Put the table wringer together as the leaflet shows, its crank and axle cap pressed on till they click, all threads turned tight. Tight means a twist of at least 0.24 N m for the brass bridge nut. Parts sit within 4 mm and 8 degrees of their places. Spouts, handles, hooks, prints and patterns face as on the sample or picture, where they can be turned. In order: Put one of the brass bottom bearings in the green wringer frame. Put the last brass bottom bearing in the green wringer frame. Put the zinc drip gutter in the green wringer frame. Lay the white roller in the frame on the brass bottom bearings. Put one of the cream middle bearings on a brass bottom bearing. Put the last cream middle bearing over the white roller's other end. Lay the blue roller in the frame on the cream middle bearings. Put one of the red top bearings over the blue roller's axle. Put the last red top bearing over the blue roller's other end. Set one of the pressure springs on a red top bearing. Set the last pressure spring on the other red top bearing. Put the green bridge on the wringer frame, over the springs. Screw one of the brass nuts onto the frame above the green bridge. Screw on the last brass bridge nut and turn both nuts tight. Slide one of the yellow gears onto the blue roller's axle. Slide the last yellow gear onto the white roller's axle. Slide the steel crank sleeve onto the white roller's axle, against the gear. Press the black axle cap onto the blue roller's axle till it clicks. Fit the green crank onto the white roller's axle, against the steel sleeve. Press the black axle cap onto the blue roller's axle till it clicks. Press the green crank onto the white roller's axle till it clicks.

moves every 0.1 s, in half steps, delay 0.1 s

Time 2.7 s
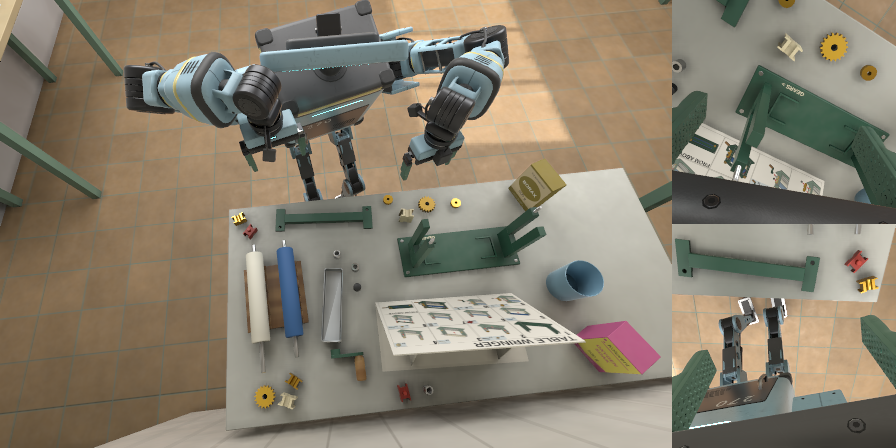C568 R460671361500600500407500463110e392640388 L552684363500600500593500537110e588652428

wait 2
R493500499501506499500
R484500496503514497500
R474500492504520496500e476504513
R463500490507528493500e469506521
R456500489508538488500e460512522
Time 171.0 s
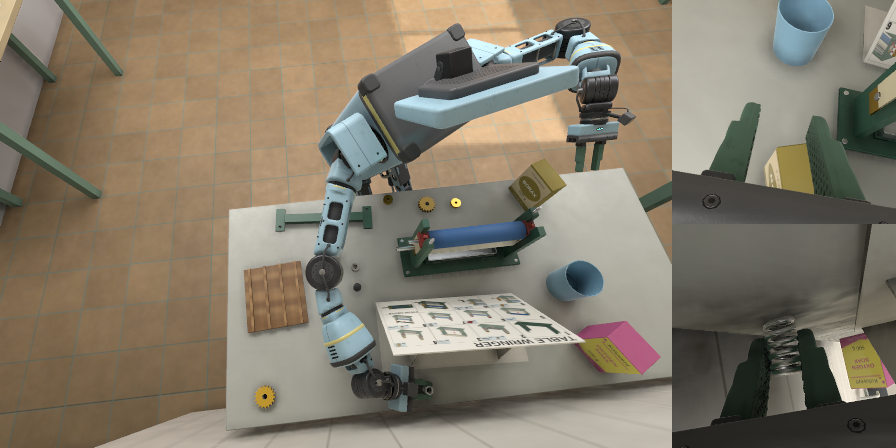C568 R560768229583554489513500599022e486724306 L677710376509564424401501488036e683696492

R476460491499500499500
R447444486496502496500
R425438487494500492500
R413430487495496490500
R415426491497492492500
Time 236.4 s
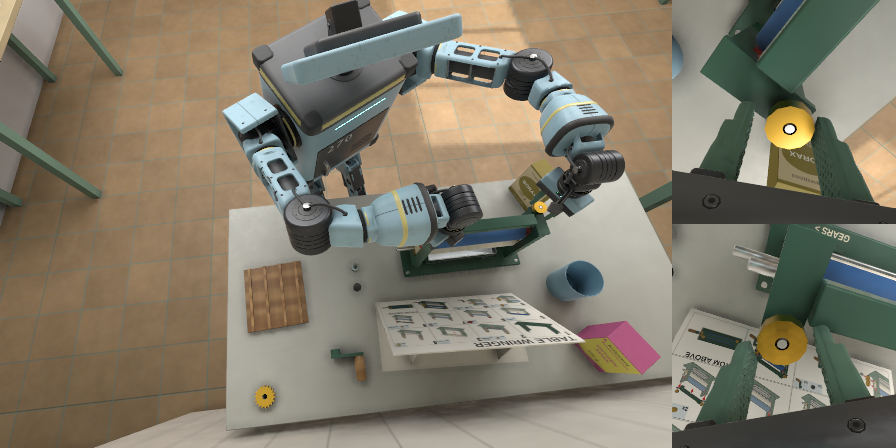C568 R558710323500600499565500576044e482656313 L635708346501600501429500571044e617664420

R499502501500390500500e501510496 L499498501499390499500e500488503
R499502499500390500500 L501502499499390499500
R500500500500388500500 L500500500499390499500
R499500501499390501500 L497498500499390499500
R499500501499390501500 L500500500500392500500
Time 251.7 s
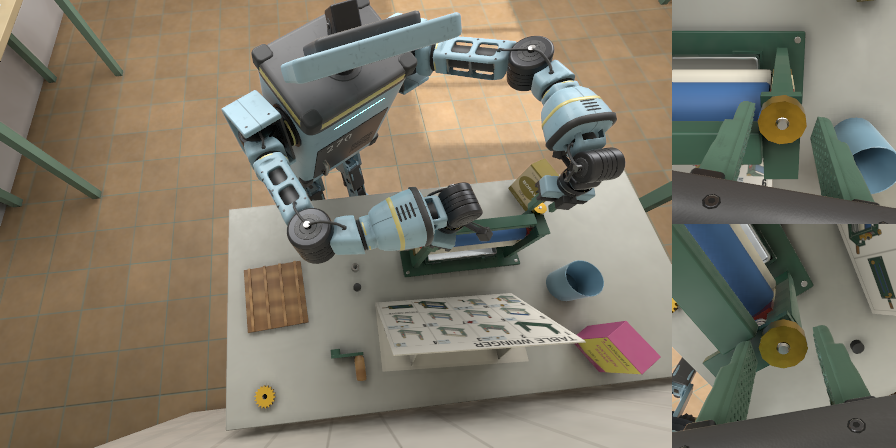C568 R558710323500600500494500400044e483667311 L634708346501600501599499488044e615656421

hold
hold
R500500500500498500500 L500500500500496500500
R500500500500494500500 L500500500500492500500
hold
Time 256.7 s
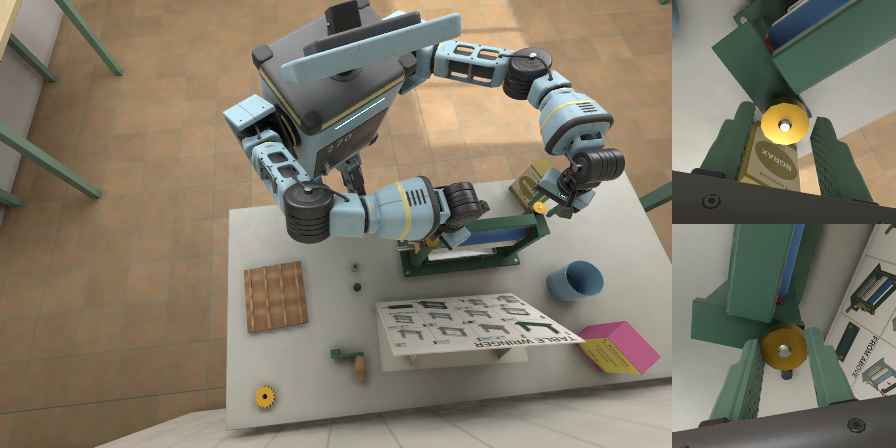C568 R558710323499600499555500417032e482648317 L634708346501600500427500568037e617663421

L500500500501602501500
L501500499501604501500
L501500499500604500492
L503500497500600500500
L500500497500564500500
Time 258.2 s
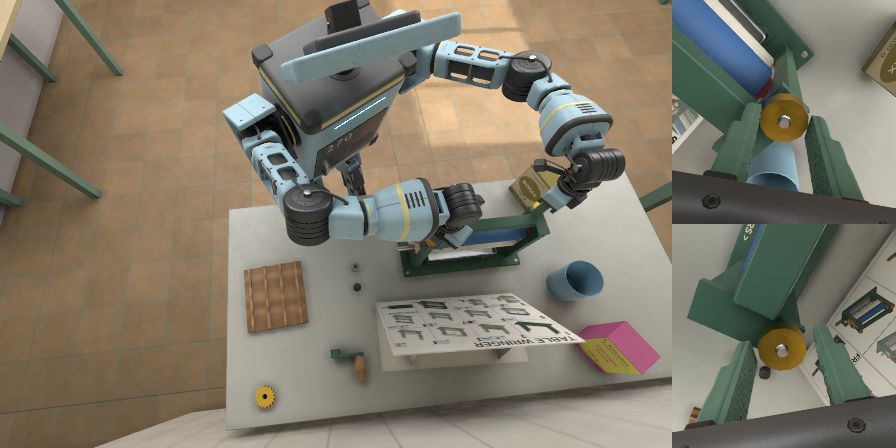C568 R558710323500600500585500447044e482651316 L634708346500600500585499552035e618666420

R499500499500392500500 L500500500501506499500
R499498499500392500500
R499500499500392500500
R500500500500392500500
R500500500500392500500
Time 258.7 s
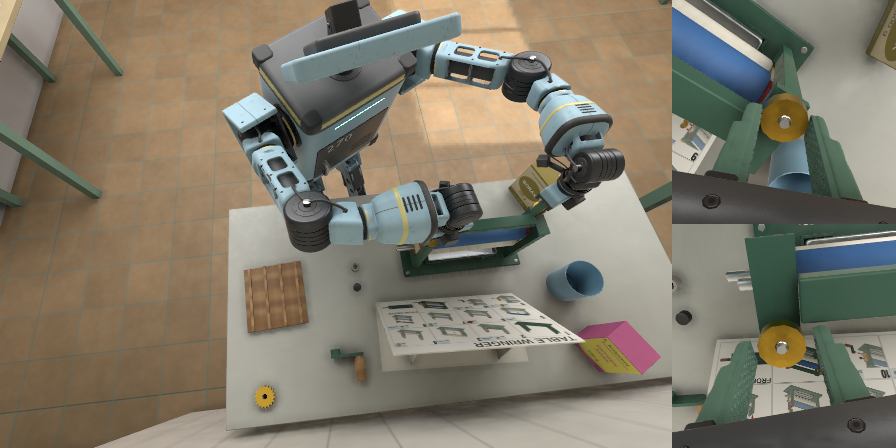C568 R558710323500600500590500544044e482655314 L634708346501600500588499547034e618666420

R500500500500394500500
R500500500500394500500
R500500500500394500500e500508497
R500502500500392500500
R500500500500392500500
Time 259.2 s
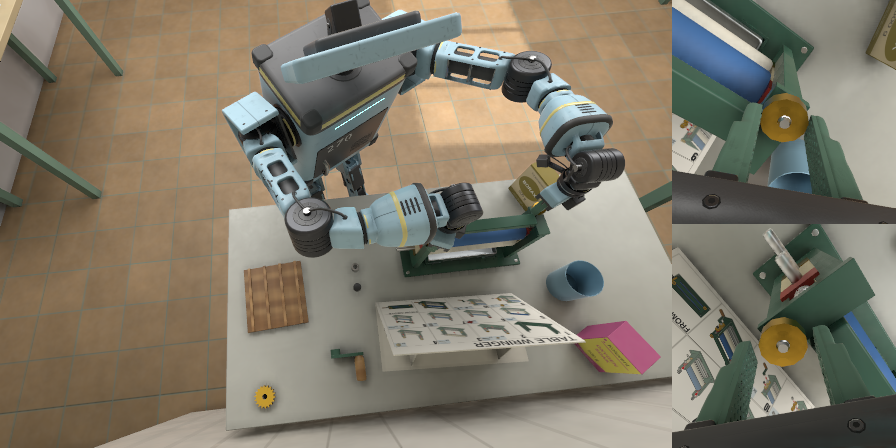C568 R558710323500600499511501599044e482659313 L634708346501600500588499547034e618666420

R500500500501392499500
R500500500500402500500
R499500501500436500500
R500500500500484500492
R500500500500536500500
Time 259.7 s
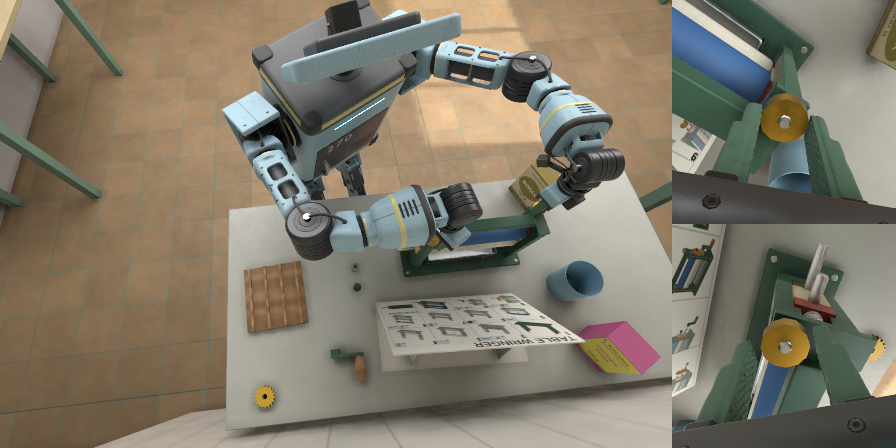C568 R558710323500600500438500578043e482661312 L634708346501600500588499547034e618666420

R500500500500576500492
R500500500500594500500e499484504
R501500499500600500500
R501500499500600500500
R500500500500596500492
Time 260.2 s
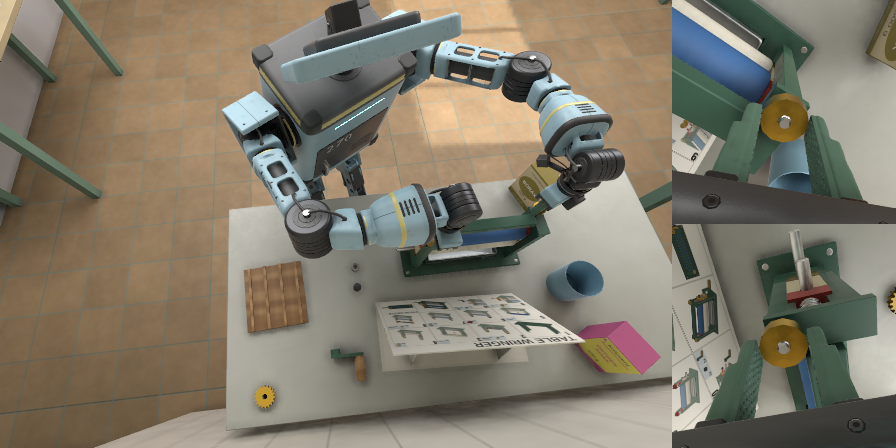C568 R558710323500600500506500600034e482658313 L634708346501600500588499547034e618666420

R500500500500596500500
R500500500500598500500
R500500500500600500500
R501500501500598500500e499480507
R500500503500598500500
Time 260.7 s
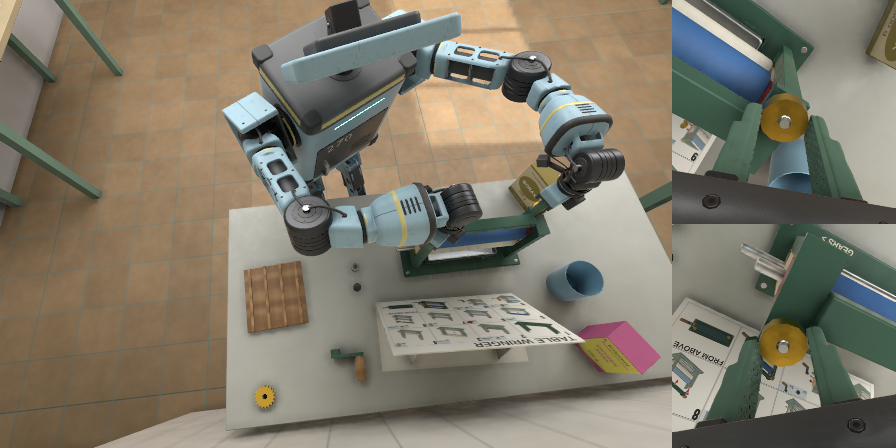C568 R558710323500600500582500557033e482655314 L634708346501600501588499547034e618666420

R501500501500598500500
R501500501500598500500
R501500501500592500500
R503500503500558500492
R503500500499520499500
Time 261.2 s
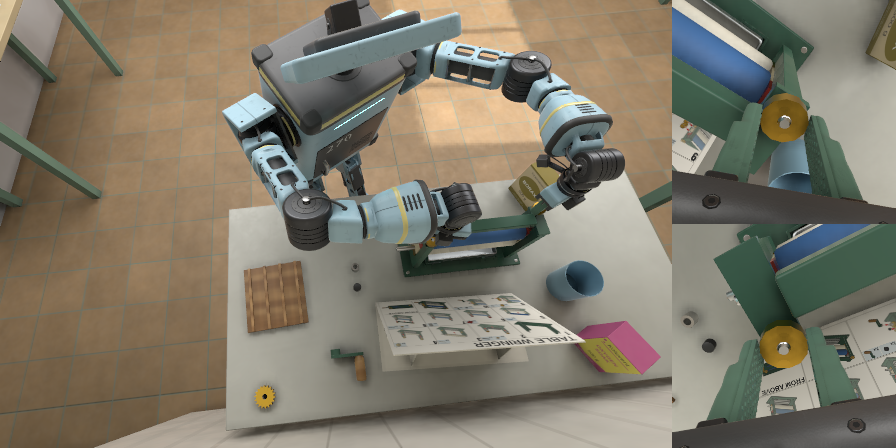C568 R558710323500600500597500476033e482651315 L634708346501600500588499547034e618666420

hold
R504498498500502500492
hold
hold
R501498499501502499512 L500500500500500500511
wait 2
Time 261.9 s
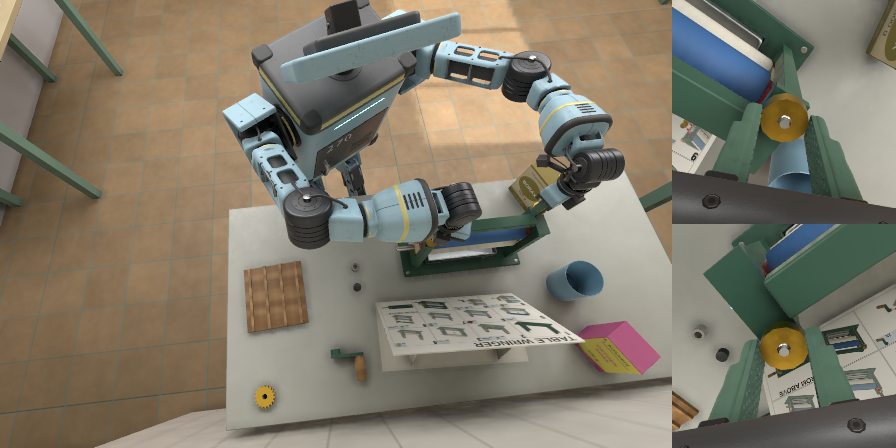C568 R558710323500600500596500473041e481651315 L634708346501600500588499547044e618666420

hold
R500498500 L500498500
R500478500500494500500 L500480500
R501456501499486499500 L499460504
R502452507498466496500 L492456526e506472522
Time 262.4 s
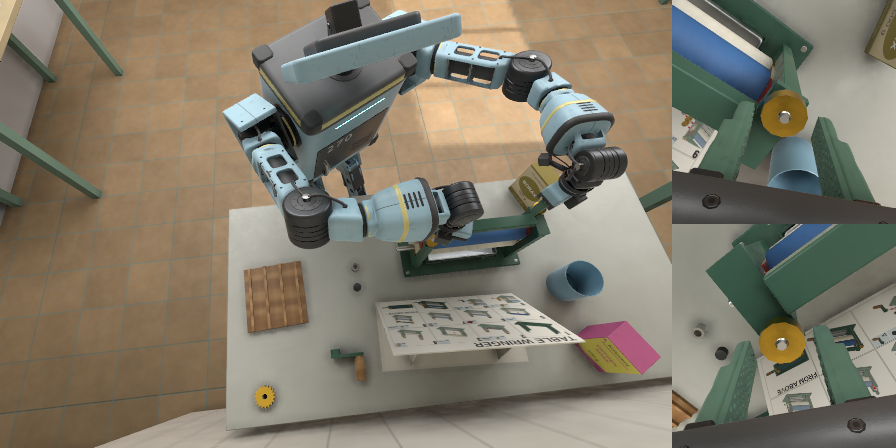C568 R558705323500600499597499477044e481649316 L634704346501600500588499547045e617664420

R502460516498444496538 L486466550500500500535
R504472528498434496500 L481488570
R510480539497434494500 L478508581
R508490544497434494500 L480514580
R508494544497434494500 L481508570
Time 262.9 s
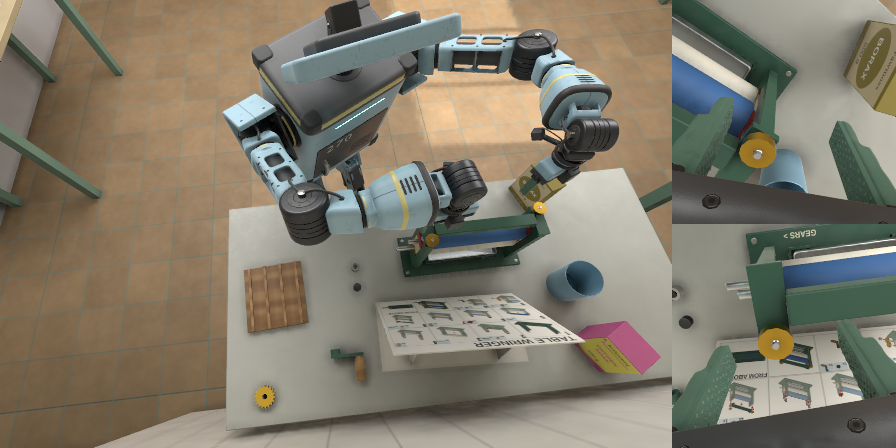C568 R560698331506600499594495535082e481648316 L630701364501600500588499547080e625663440

R506502544496434496500e507500504 L483502550
R506508544494434495500 L488500533
R505514541494434495500 L496500516
R505518538494436495500
R505524538493434496500 L500500500
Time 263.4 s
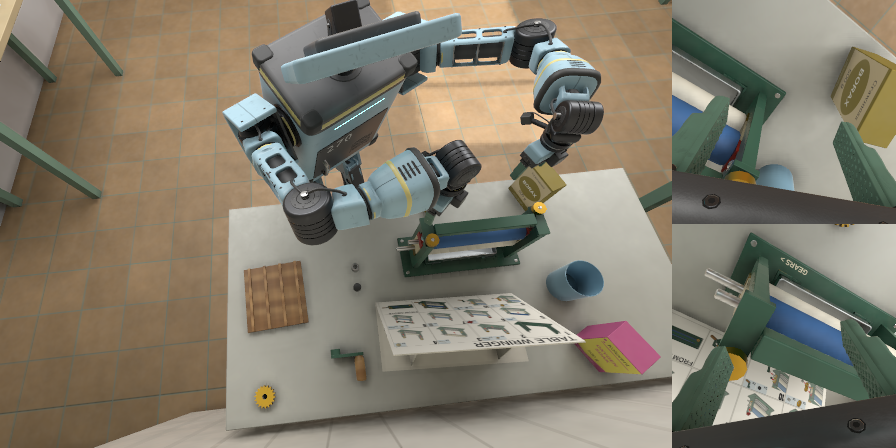C568 R562701343511599499555495583082e483651317 L627701372501600500588499547080e626664447

R504526537491434495500
R502528535491434495500
R502528535491436495500
R504530534491436495500
R504532531489436495500
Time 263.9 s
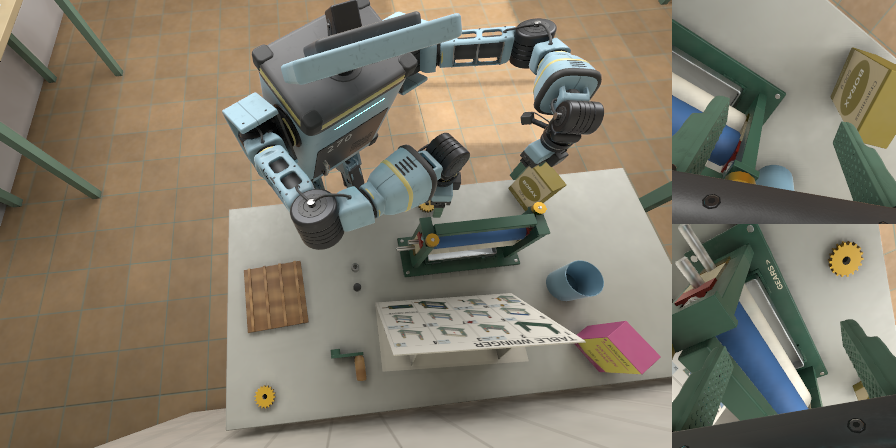C568 R563708353516599499496502600082e486656316 L627701372501600500588499547080e626664447

R502534530489434495500e510514501
R502534530487434496500
R504534528487436496500
R504536525487438496500
R505538524486436495500
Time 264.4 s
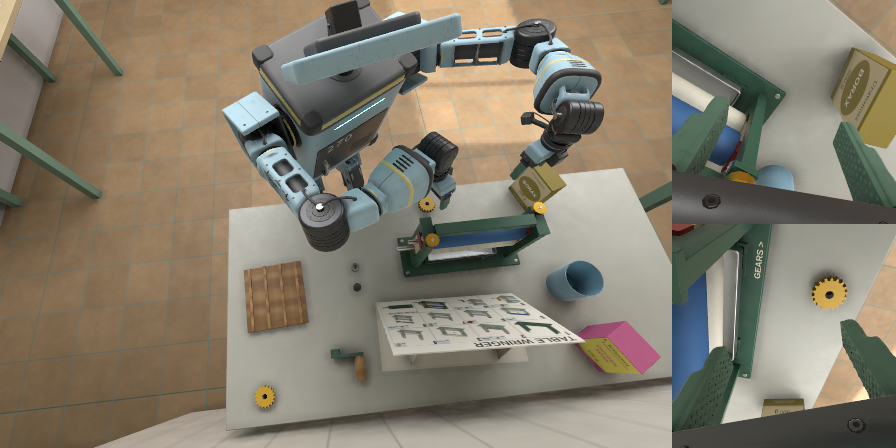C568 R564718361521598498440514579082e490661316 L627701372501600500588499547080e626664447

R505538524486434495500
R503538523486436495500
R502540521483438495500
R503540523483438495500
R505540521481436496500e513512507
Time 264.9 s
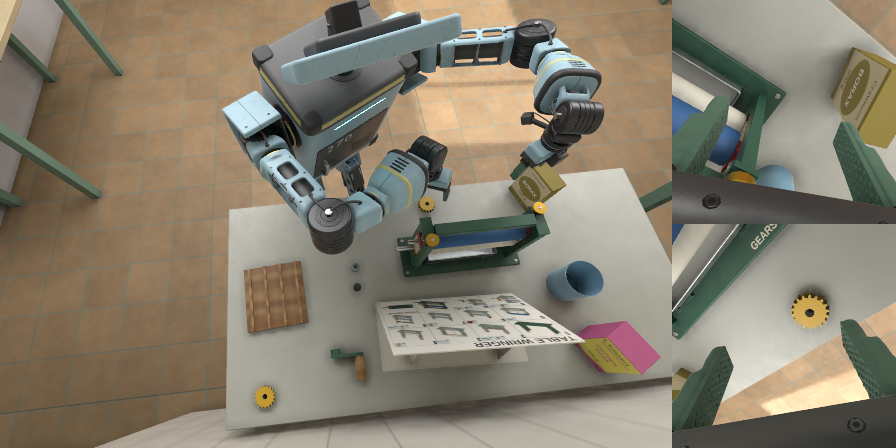C568 R565728367527596498407526527082e493667317 L627701372501600500588499547080e626664447

R505540518481436496500e512508508
R505542518480436495500
R505542518480436495500
R503542517480438495500
R505540515477438495500
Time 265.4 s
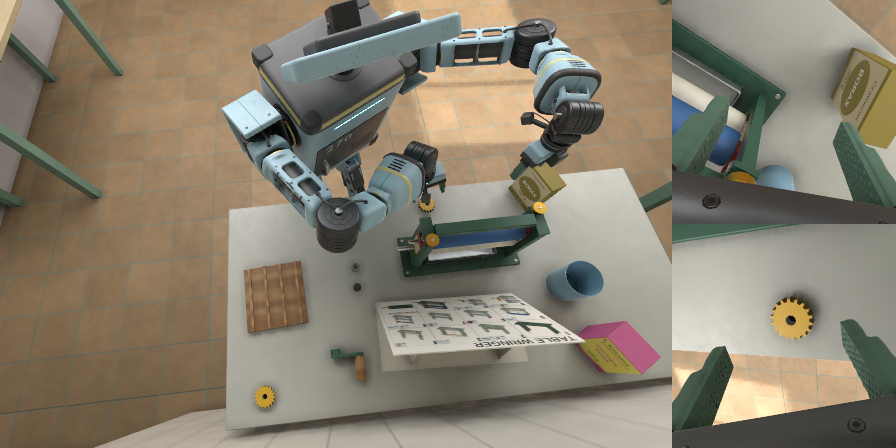C568 R566740372532595498411529465082e496670319 L627702372501600500588499547080e626664447

R506540517477438495500
R505542518477438495500
R505542515477438495500
R506542517476438496500
R508540515474440495500e522498521
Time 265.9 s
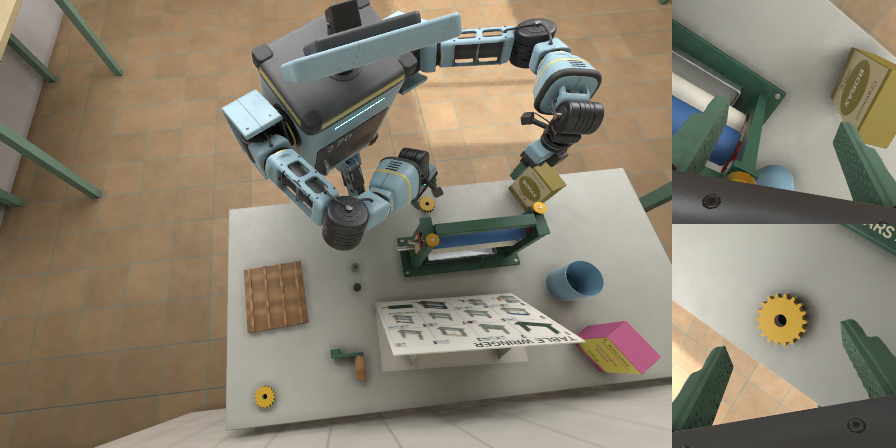C568 R567751377537593498448519417082e500673322 L627701372501600500588499547080e626664447

R509540514474440495500
R510536510476444496500
R510532504479454496500
R508522500484468496500
R506510500493484499500
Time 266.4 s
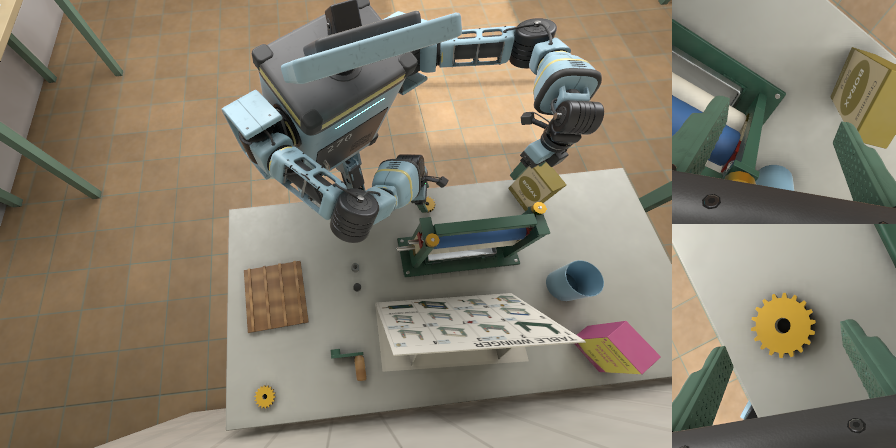C568 R570760379542591497492501400082e505673327 L627701372501600500588499547080e626664447

R503502500497496500500
R500500500
R500500500500500500500
hold
R500502500
R507518501
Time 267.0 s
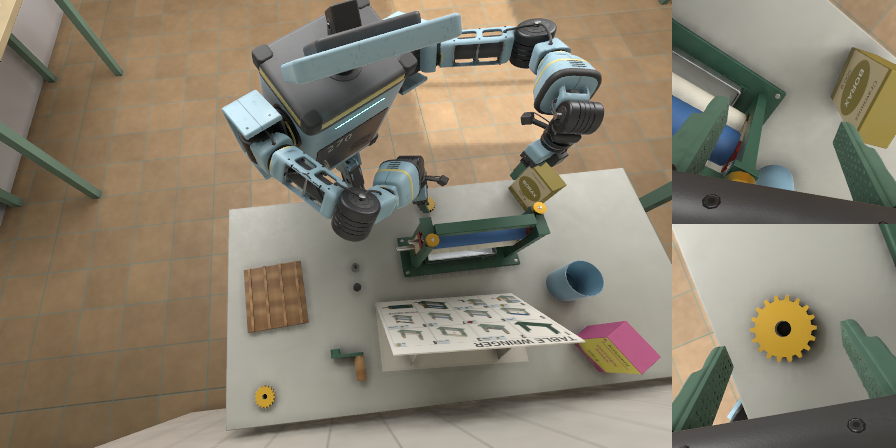C568 R570761379542591497495499400082e505673327 L627701372501600500588499547080e626664447

R514536502
R517542502501498501500
R517538500
R513526498
R508518500
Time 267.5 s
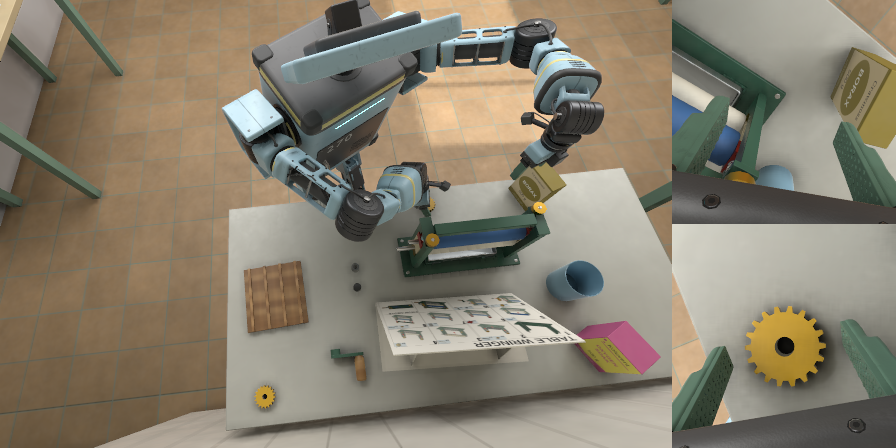C568 R574770379541591498495500400082e508681329 L627701372501600500588499547080e626664447

hold
hold
hold
R500500500500500500460
R500500500500500500460
R500500500500500500460
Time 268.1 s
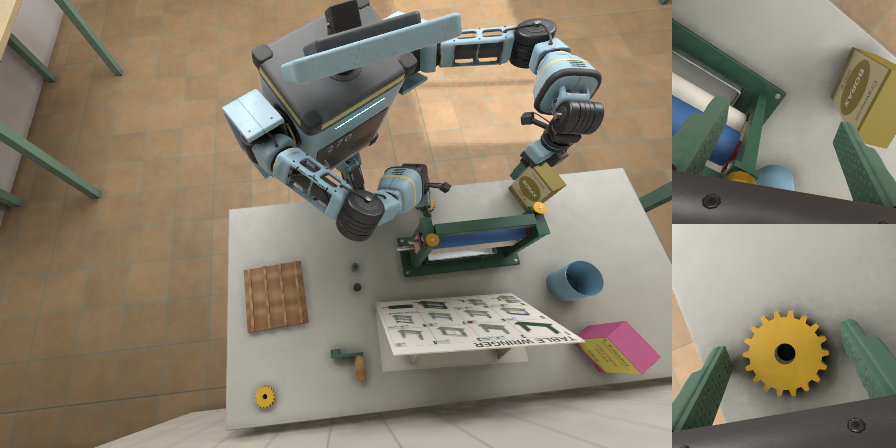C568 R575771379541591498496500400068e508681330 L627701372501600500588499547080e626664447

R500500500500500500460
R500500500500500500460
R500500500500500500490
R500500500500500500490
R500500500500500500490
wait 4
R501480499504508498500
R497460497510516495500
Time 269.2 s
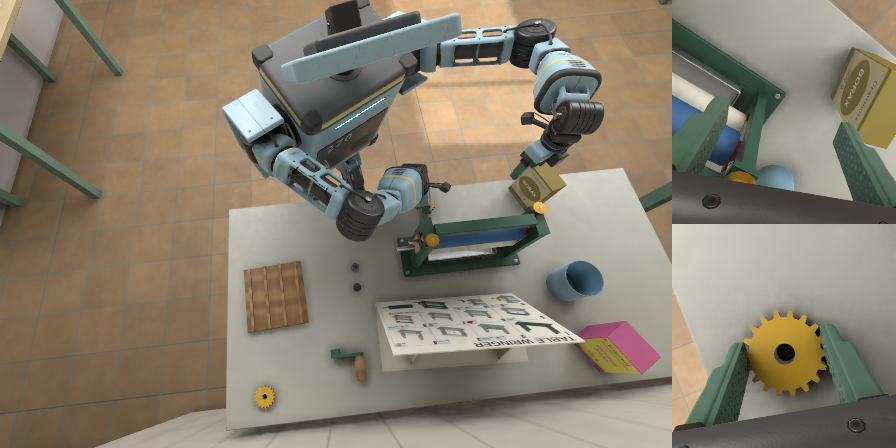C568 R575770379542591498493501400054e508681329 L627702372501600500588499547080e626664447

R481448493521532489500
R464446491531546485500
R452452490538552483500
R444460489541554486500
R443464485542552487500
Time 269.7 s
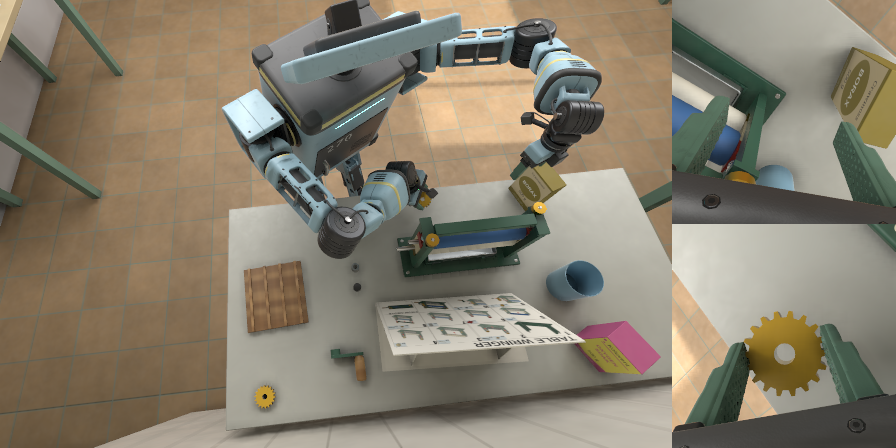C568 R565756377553585504456531416054e493684316 L627701372501600500588499547080e626664447

R444466480542550487500
R444470472544552489500
R445472465545550490500
R448476459548548490500
R452478455548548490500
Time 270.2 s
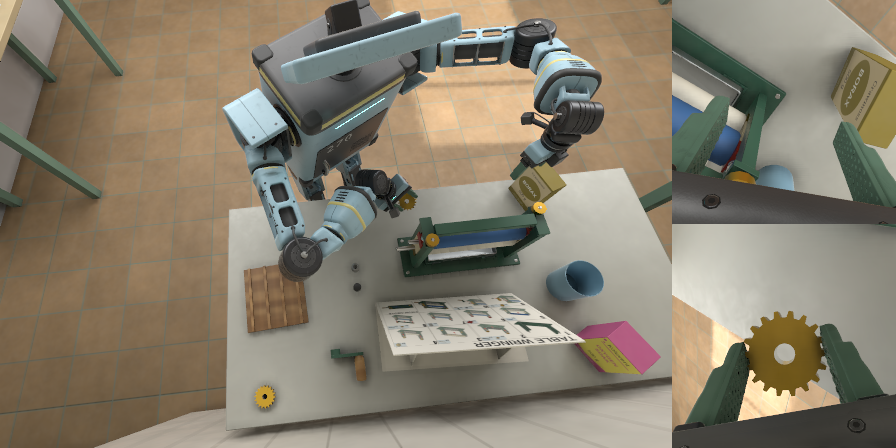C568 R550748369565576510432563464054e465697305 L627701372501600500588499547080e626664447

R456480450548548493500e386530486
R460482449548546493500e388520493
R465482447549546491500
R469480443549546491500
R474480440549544491500
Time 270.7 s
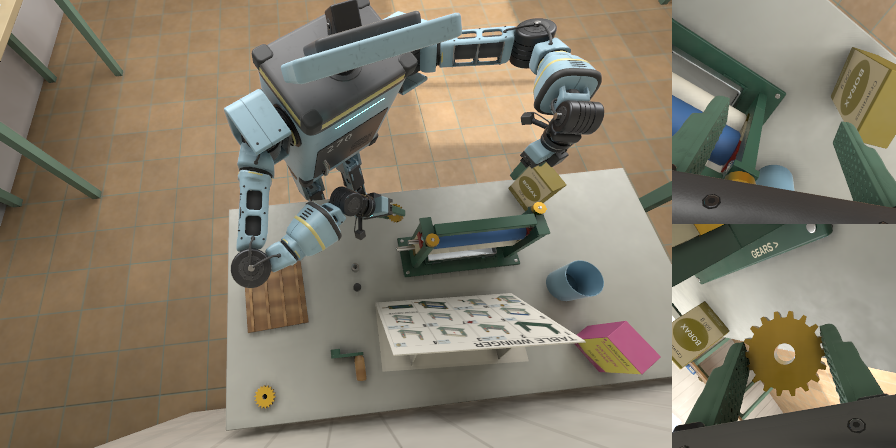C568 R539742355575565511435571527054e435703304 L627701372501600500588499547080e626664447

R480480440549544491500
R485478440549544491500
R490478438551542490500
R497480436551540487500
R501480438552540486500e461500515
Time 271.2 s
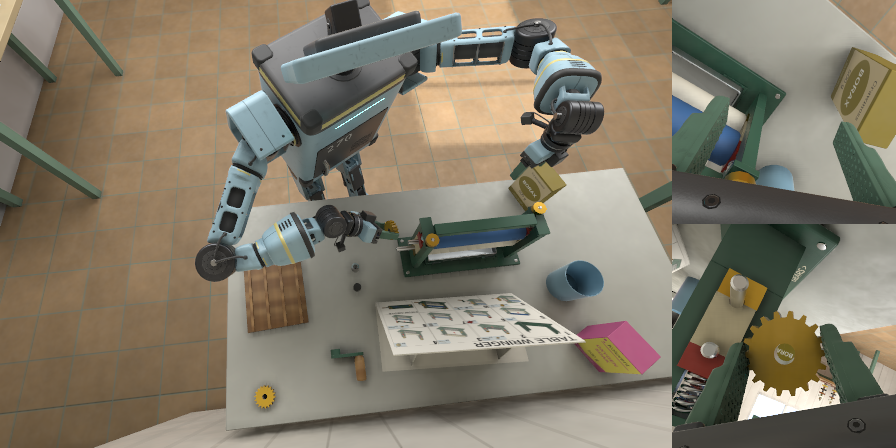C568 R535737338584553507462549578054e416704309 L627701372501600500588499547080e626664447

R511482444551536487500
R523484455545532487500
R528492477534522491500
R527496495521514492500
R523498502510506495500
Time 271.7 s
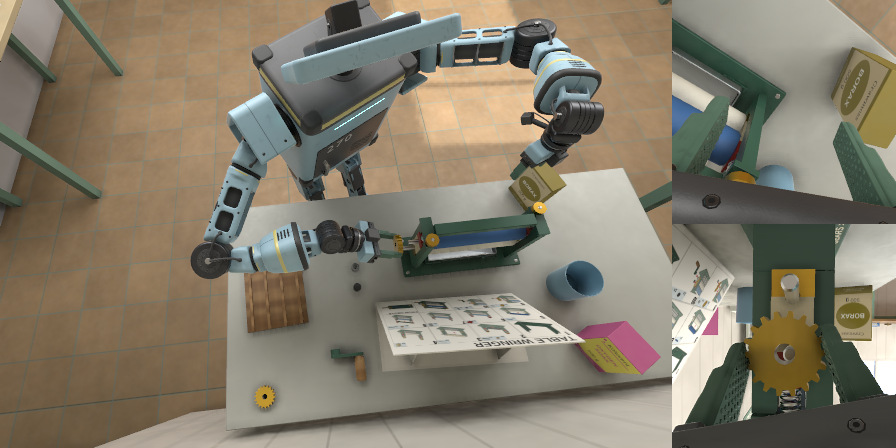C568 R540734329591542503488519597054e415709311 L627701372501600500588499547080e626664447

R519500504
R510498501500500500500
hold
hold
hold
R502498504500498497500
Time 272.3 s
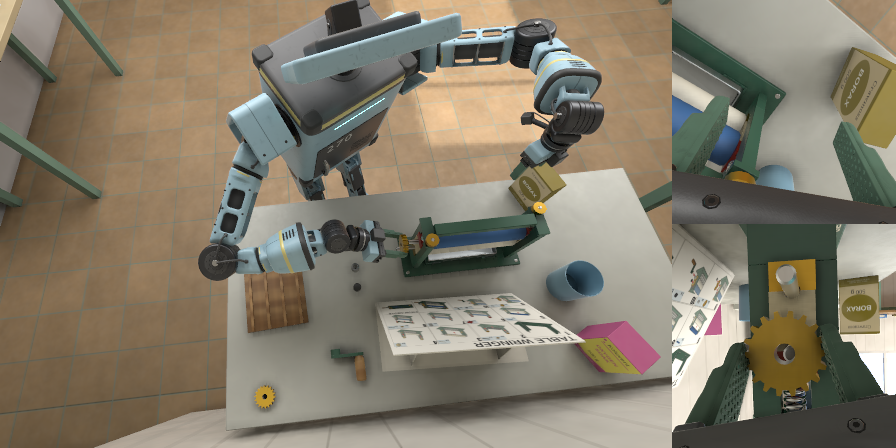C568 R543734329591542503489518598054e418711311 L627701372501600500588499547080e626664447

R504494507
R507496507
R510498504
R510500501
R507500501
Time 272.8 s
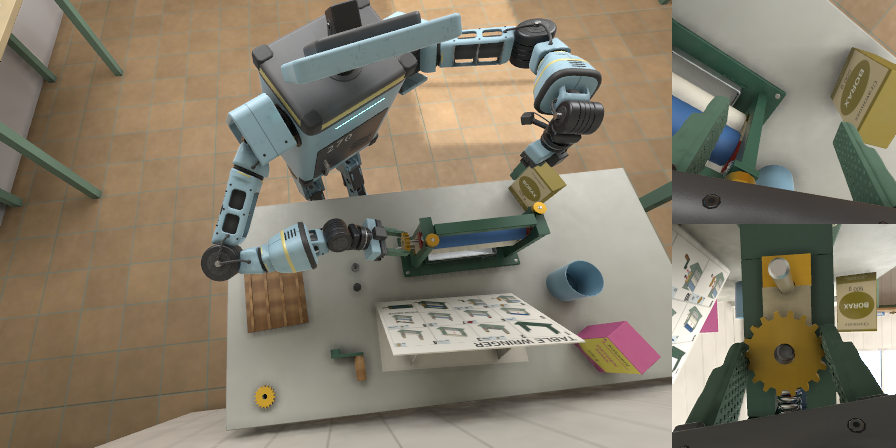C568 R545733330591541504488518598054e420712311 L627701372501600500588499547080e626664447

R504500501
hold
hold
R517500502
R533498503
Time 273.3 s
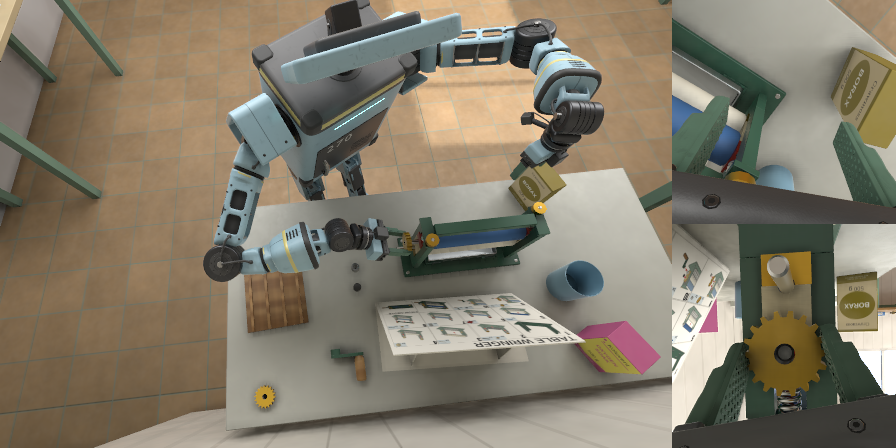C568 R547733330591541503488518598054e422713310 L627701372501600500588499547080e626664447

R531498505
R520500502
hold
hold
hold
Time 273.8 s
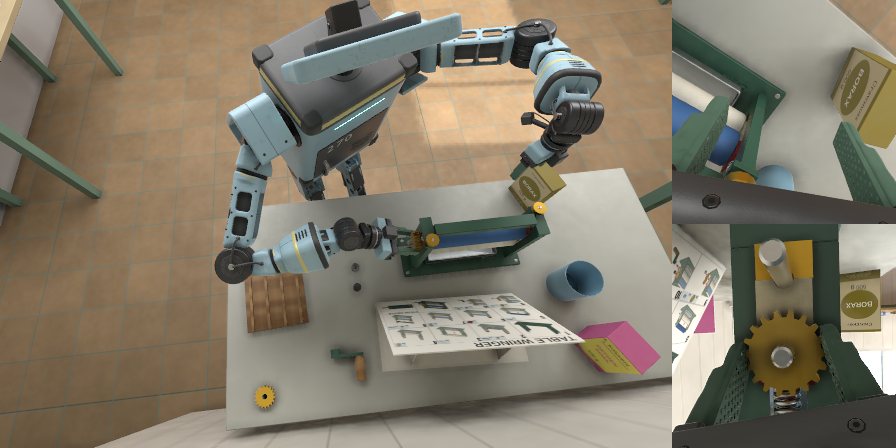C568 R551733331591541503488518598054e427715310 L627701372501600500588499547080e626664447

hold
R500500500500500500515
hold
hold
hold
R496500499
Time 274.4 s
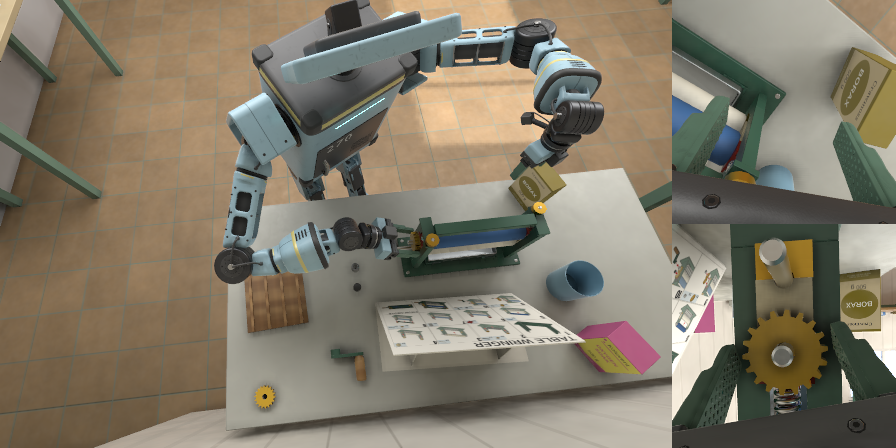C568 R551733331591541503488518598069e427715310 L627701372501600500588499547080e626664447

R473500497499500501500
R444502489496500507500e448466500
R423506465488502519500e435438496
R415510442481504529513e435424499
R414512425478502535500
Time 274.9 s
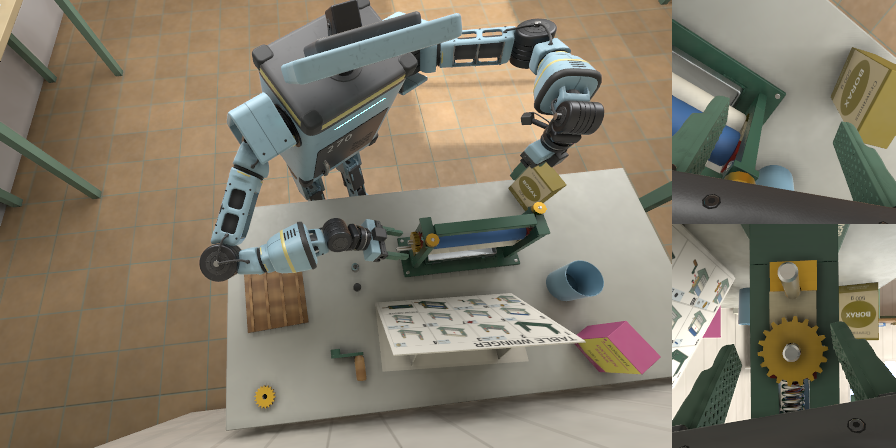C568 R538734326587550500488523597069e414703310 L627701372501600500588499547080e626664447

R418512418478502537500
R421514415480502539500
R424512415481500537500
R424514412483498539500
R424514412483498539500
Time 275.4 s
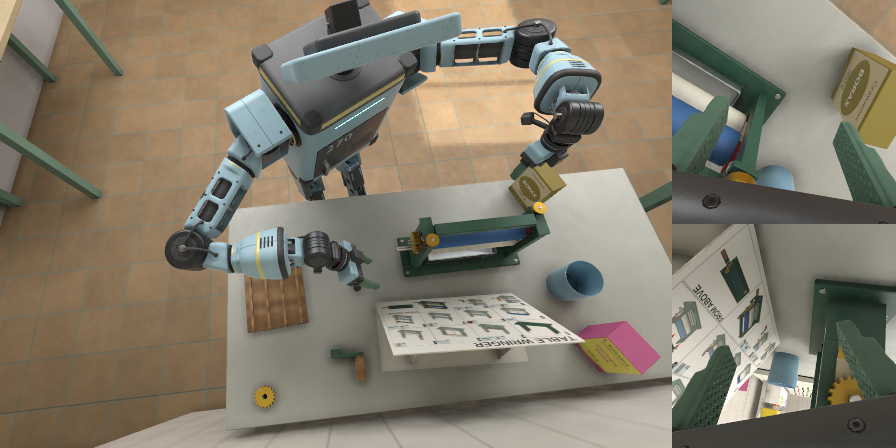C568 R516737303565575487479535591082e403691313 L627701372501600500588499547080e626663447

R422514410483500539500
R424514412486498539500
R425514410487498540500e504486496
R427514409487498540500e510486493
R425516410487498540500
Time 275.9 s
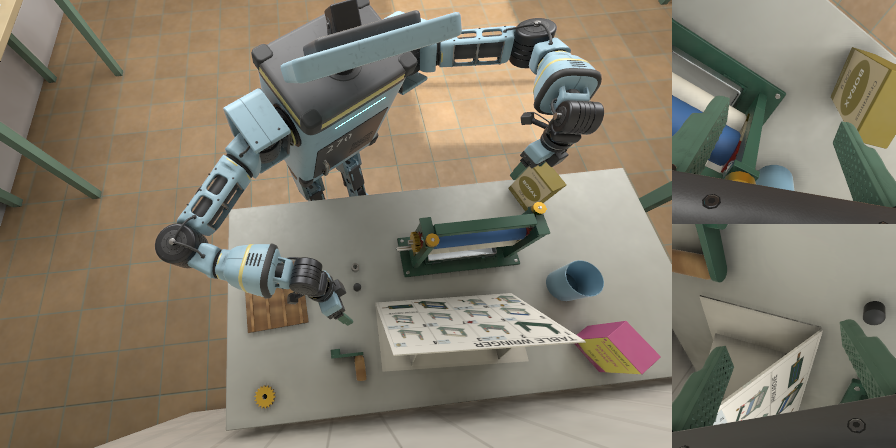C568 R495741279534591476463536586082e402688313 L627701372501600500588499547080e626664447

R425516413487496540500
R424520415490496540500
R424522415490496540500
R424524415491496541500
R424526417493496543500
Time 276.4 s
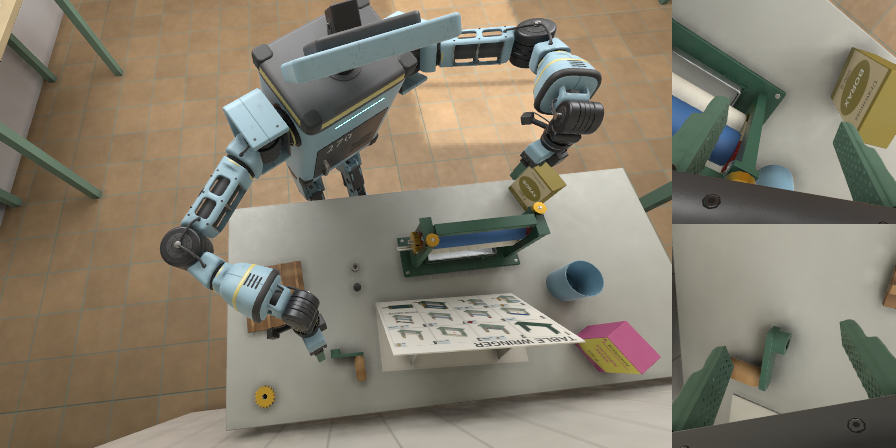C568 R474747255500595468448527581082e408688310 L627701372501600500588499547080e626664447

R423528419494498541500
R423530422494498541500
R426534424496496540500e543506483
R433534431495496537500
R450532451497498530500
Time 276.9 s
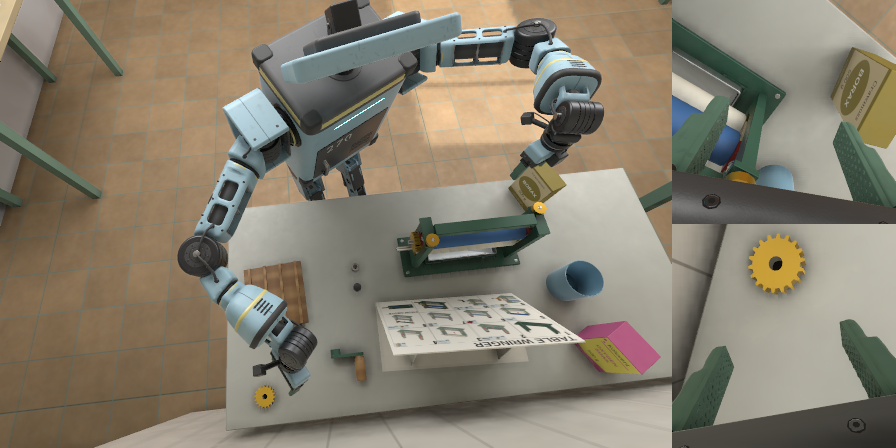C568 R452755234466587465438507578082e418691305 L627702372501600500588499547080e626664447

R467530468499500521500
R485518486499500510500
hold
R500502500
hold
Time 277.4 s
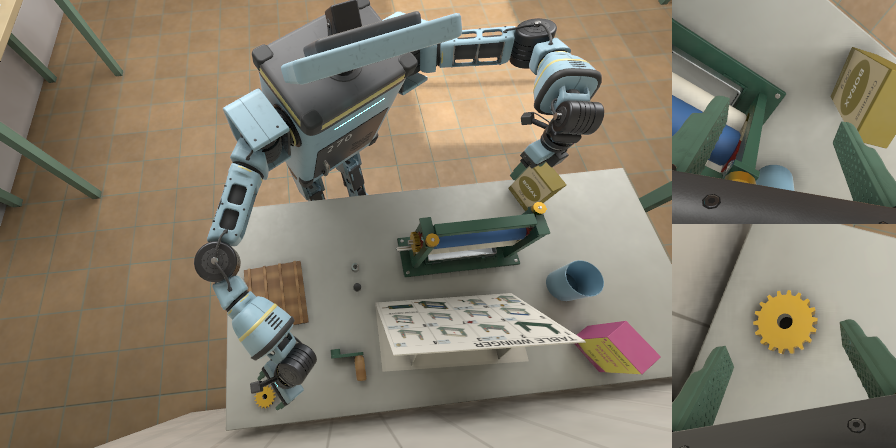C568 R446760229455582464438500578082e423693304 L627701372501600500588499547080e626664447

hold
hold
R488518492500498500500
R477536484
R474544481500498500500
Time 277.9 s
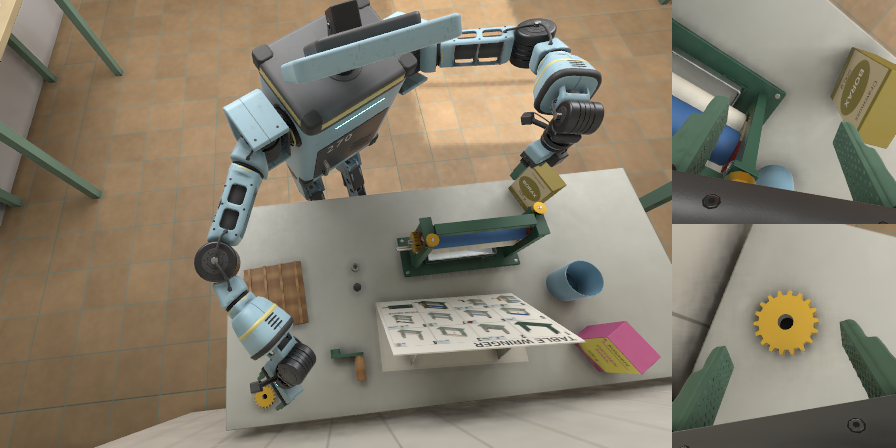C568 R444762227455582464437500578082e423695305 L627701372501600500588499547080e626664447

R478540479
R485530486
R491518492
R496508496
hold
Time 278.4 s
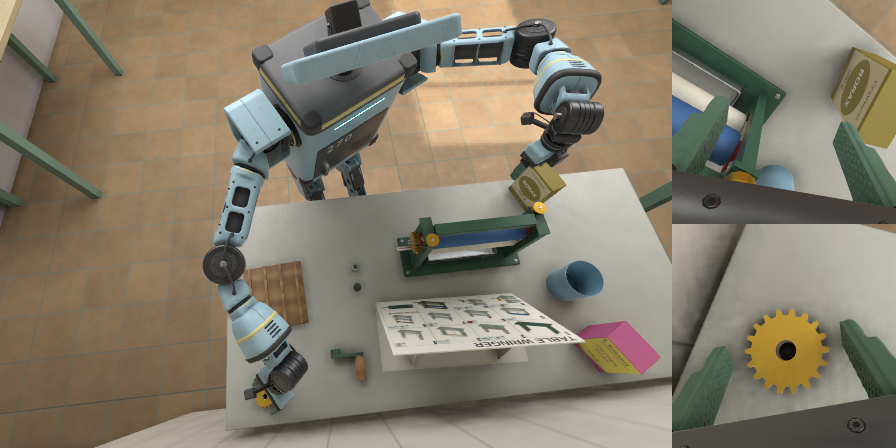C568 R439770223455582463436500577082e426698305 L627701372501600500588499547080e626664447

hold
R500500500499498501460
R500500500499498501460
R500500500500500500460
R500500500500500500460
